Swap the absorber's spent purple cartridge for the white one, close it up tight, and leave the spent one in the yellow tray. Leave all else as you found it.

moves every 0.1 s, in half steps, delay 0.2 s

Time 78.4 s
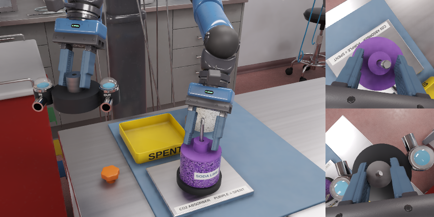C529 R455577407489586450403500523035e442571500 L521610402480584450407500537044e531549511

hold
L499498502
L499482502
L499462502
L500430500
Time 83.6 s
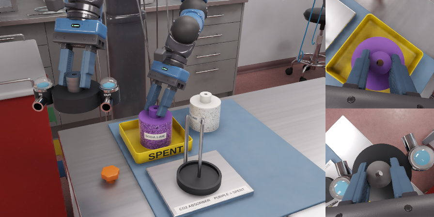C529 R455577407489586449403500523035e442571501 L494615447465584459424500565034e526572550

hold
hold
hold
L501498502
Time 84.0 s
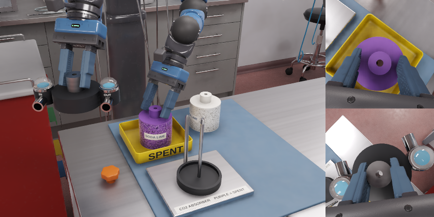C529 R455577407489586450403500523035e442571501 L494615447465584459424500565059e526572550

L501494502
L506482510
L514468518
L527450528
L541440538500496500500
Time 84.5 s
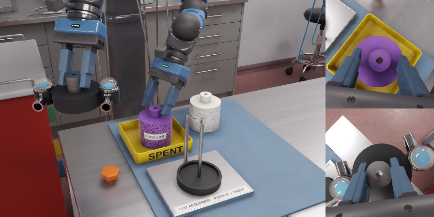C529 R455577407489586450403500523035e442571501 L495612448465584459424500565059e526572551

L557458547501490498500
L573480550502484499500
L582492550502480501500
L584496550500480500500
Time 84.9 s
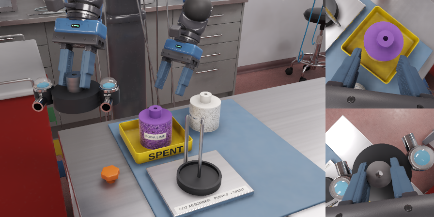C529 R455577407489586449403500523035e442571500 L506602457468584457421500561059e529574558

L584498550500480500500
L580498547500480500500
L564498539498484499500
L544498527498488499500
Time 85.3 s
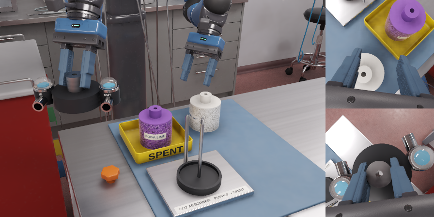C529 R455577407489586449403500523035e442571500 L524601468474584453412500548059e531576570

L523498515
L507500504
hold
hold
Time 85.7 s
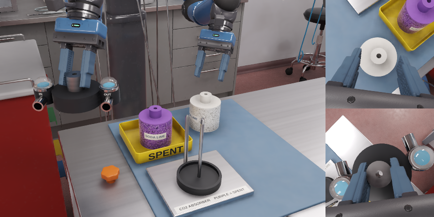C529 R455576407489586449403500523035e442571501 L532601473477584450409500541059e530576577

hold
hold
L496516499
L491534493
L490548491
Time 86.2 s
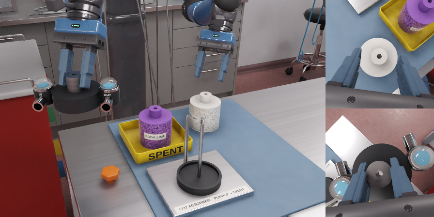C529 R455577407489586449403500523035e442571500 L532601472478584450409500541059e530576576

L493554490
L496546493
L499530496
L500514500
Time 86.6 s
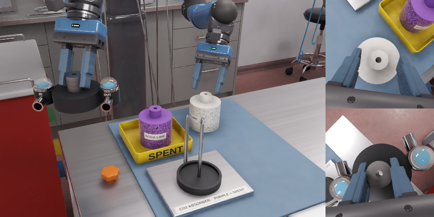C529 R455577407489586449403500523035e442571500 L531611470478584450409500541059e530576577

hold
hold
hold
L499500502500500500460
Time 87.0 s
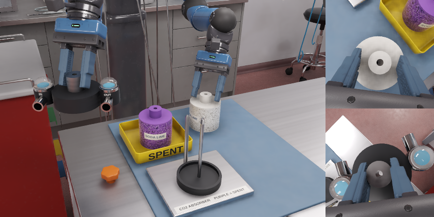C529 R455576407489586449403500523035e442571500 L530616469477584450409500541059e530576577

hold
hold
L500498500
hold
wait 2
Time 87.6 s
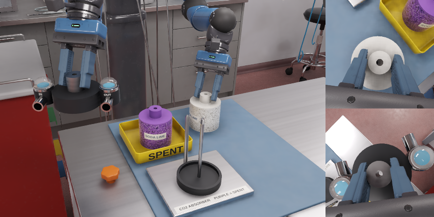C529 R455577407489586449403500523035e442571500 L530616469478584450409500541034e530576577

hold
L499488502
L499468502
L498440491
L498418479
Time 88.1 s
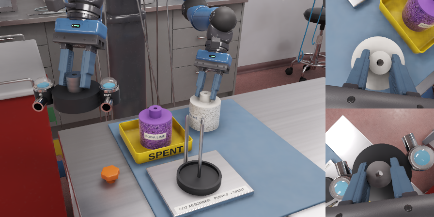C529 R455577407488586450403500523035e442571500 L530614470478584451409500541034e530576577

L494410463
L492414446
L490424433
L489432426500498500500
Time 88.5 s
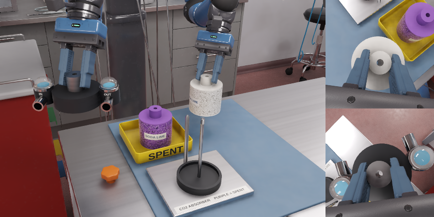C529 R455576407488585449403500523035e442571500 L529597463478584451409500541034e531576569

L488434424
L489436422498498501500
L487440422
L487444420498498499500
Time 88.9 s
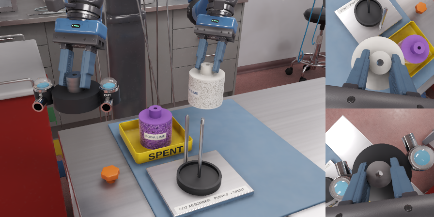C529 R455577407488586450403500523035e442571500 L527583446478584451409500540034e533572548

L488450416498496499500
L487454413
L487458413
L487460411498498499500
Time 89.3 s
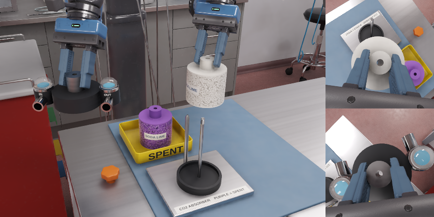C529 R455577407488586449403500523035e442571500 L524572427479584450408500539034e533563529

L487470420
L490482433
L494498455
L497514481500498500500
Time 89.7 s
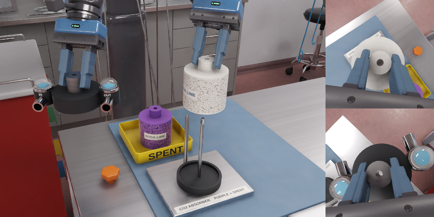C529 R455577407488586450403500523035e442571501 L521566408479584450407500538034e532550512

L499518498
hold
hold
hold
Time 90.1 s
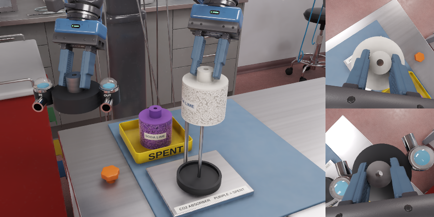C529 R455577407489586450403500523035e442571500 L520569403480584450407500537034e531545508

hold
L501498502
L501502502
L501506502
L499506504
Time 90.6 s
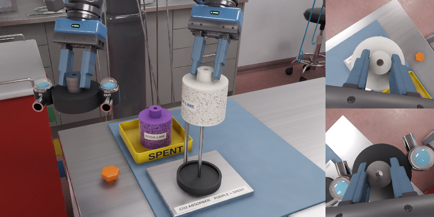C529 R455577407489586450403500523035e442571500 L521569403480584450407500537034e531546508

L499504504
L499504504
L501506504
L501506504
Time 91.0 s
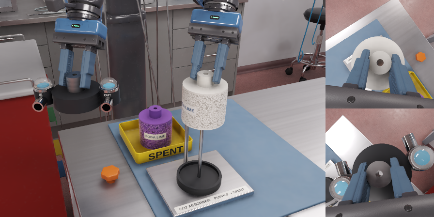C529 R455577407488586450403500523035e442571500 L521571403480584450407500537034e531546509

L499506502
L499506502
L499504504
L501504504
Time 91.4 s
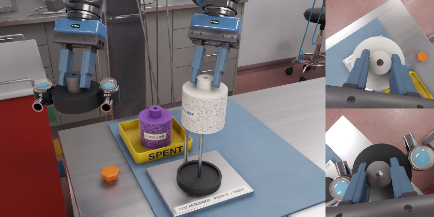C529 R455577407489586450403500523035e442571500 L521573403480584450407500537034e531547509

L501502504
hold
L499496502
hold
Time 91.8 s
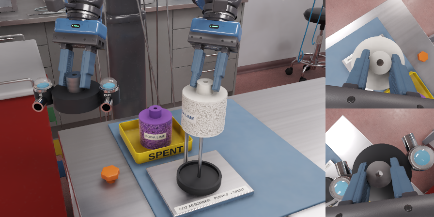C529 R455577407489586450403500523035e442571500 L521575403480584450407500537034e531547510

hold
L499520504
L499548504
L499568504
L501576502498500501500
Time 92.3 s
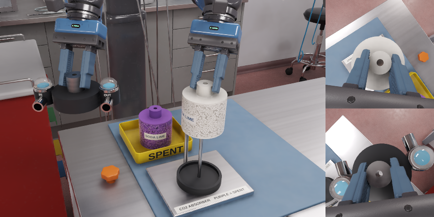C529 R455577407489586450403500523035e442571500 L521578402480584450407500537034e531548510

L501582504
L499580504
L499568504
L501556504500502500500
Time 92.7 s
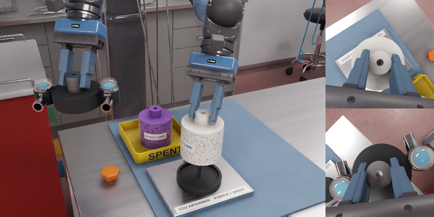C529 R455577407489586450403500523035e442571500 L521595403479583449407500537034e531550513

L501534504500506500500
L499514504498512499500
L499504502498520499500
L499502502500524500500
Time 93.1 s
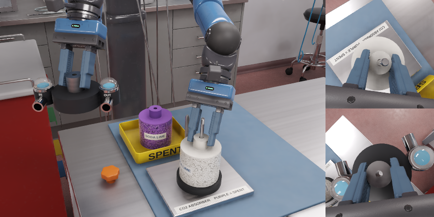C529 R455577407489586450403500523035e442571500 L520609403478584450408500539034e531550512

L499498502500524500500
L499498504500522500500
hold
hold
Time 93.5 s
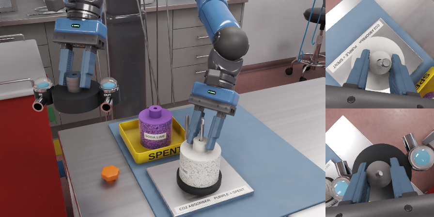C529 R455577407489586449403500523035e442571501 L520610403470583454416500554034e533546509

L499498504500504500500
hold
hold
L501496502500500500500
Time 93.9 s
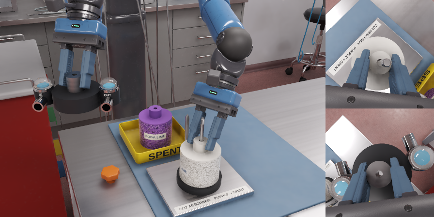C529 R455577407489586450403500523035e442571500 L520610403468583455418500558034e534545508

hold
hold
hold
hold
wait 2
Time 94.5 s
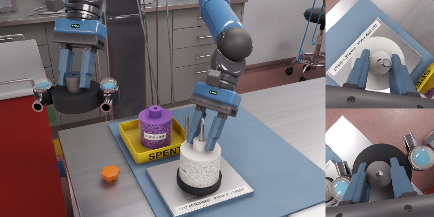C529 R455577407489586450403500523035e442571500 L520610403468583455418500558034e534545508

hold
L501496502500500500525
L499498502
L501500504500502500500
R501496502
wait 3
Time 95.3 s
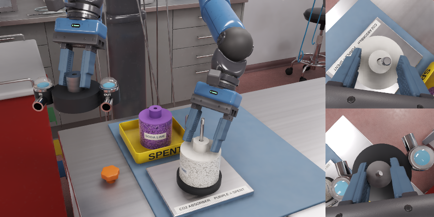C529 R455577407489586449403500523035e442571500 L520610403468583455419500559059e534545508

hold
L499498502
R514494502500498500500 L504486507
R535494500500494500500 L510468515
R563494497500488500500 L521448529
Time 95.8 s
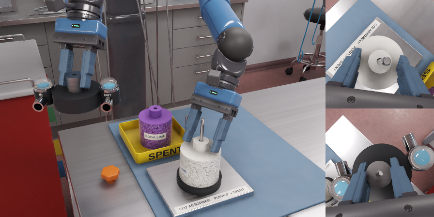C529 R455577407489586450403500523035e442571500 L520610403468583455419500559059e534545508

R588492496500484500500 L530428542
R605490496500482500500 L535418551
R607492495500480500500 L539420554
R605492494500480500500 L545440562500496500500
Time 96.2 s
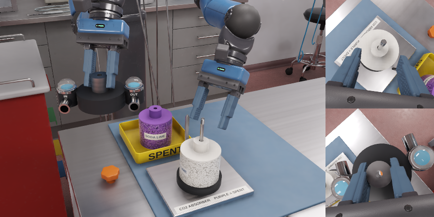C529 R471576406493586449401500513035e446569498 L525597410468583455419500558059e536552515

R605492494501480498500 L554470575500490500500
R605492494501480498500 L558490583502488501500
R605490494498482499500 L559498585502488501500
R602492493498482499500 L552500575500490500500
